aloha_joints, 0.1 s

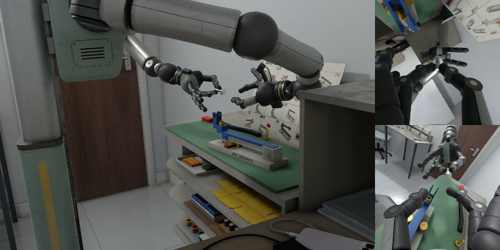R joints 73 32 -93 70 -54 71 82, 491 -19 982, -51 85 -15, 72 51 46, 31, tips 0 -25 145, 23 103 129, 0 23 147, -23 103 129. L joints 69 75 -118 131 20 3 -68, 449 98 988, 52 -83 -21, 78 35 52, 3, tips 0 11 144, 23 -78 145, 0 -10 146, -23 -78 145. Torso joints 755. Base. Camera 30 -1125 1203, 24 94 -25, 96 -26 -6
[1.203, 1.301, -2.054, 2.286, 0.350, 0.046, -1.185, 0.02, 0.000, 0.011, 0.144, 0.023, -0.078, 0.145, 0.000, -0.010, 0.146, -0.023, -0.078, 0.145, 1.272, 0.553, -1.628, 1.223, -0.935, 1.231, 1.427, 0.24, 0.000, -0.025, 0.145, 0.023, 0.103, 0.129, 0.000, 0.023, 0.147, -0.023, 0.103, 0.129, 0.755, 0.000, 0.000, 0.000]

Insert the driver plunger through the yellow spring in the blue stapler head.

[1.194, 1.294, -2.053, 2.286, 0.364, 0.045, -1.193, 0.00, 0.000, 0.002, 0.140, 0.023, -0.078, 0.145, 0.000, 0.005, 0.139, -0.023, -0.078, 0.145, 1.207, 0.451, -1.573, 1.097, -0.960, 1.313, 1.536, 0.24, 0.000, -0.025, 0.145, 0.023, 0.103, 0.129, 0.000, 0.024, 0.147, -0.023, 0.103, 0.129, 0.755, 0.000, 0.000, -0.001]
